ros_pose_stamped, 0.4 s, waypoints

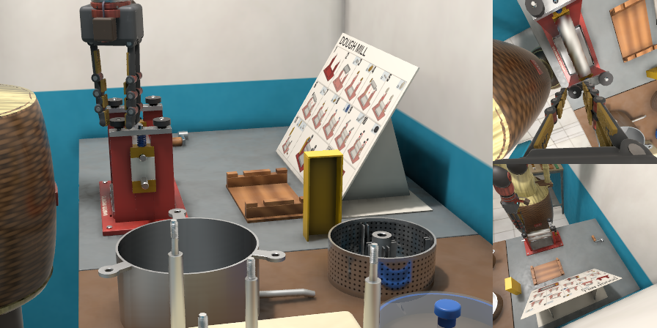R 306 -104 202, 0 0 -100, 89 -45 1, 35. Camera 126 -1412 523, 28 91 -30, 95 -30 -1
pose: {position: {x: 0.3060, y: -0.1036, z: 0.2021}, orientation: {x: 0.852, y: 0.523, z: 0.001, w: 0.003}}
gripper: {position: 0.0350}

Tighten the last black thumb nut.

pose: {position: {x: 0.3060, y: -0.1035, z: 0.2027}, orientation: {x: 0.539, y: 0.842, z: 0.003, w: 0.005}}
